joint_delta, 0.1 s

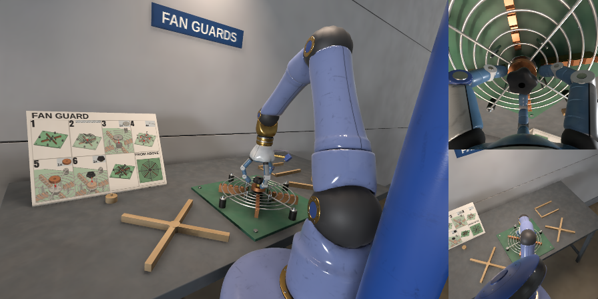R joints 35 27 8 103 -5 51 -120, 460 -215 71, -1 0 -100, -10 99 0, 58, tips 0 -37 138, 32 18 139, -32 19 138. Torso joints 514. Base. Camera -96 388 395, 77 -59 -25, -58 -81 10

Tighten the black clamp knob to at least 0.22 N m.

R554507567497466507242501t500499501i500500500m500500501 B500500500
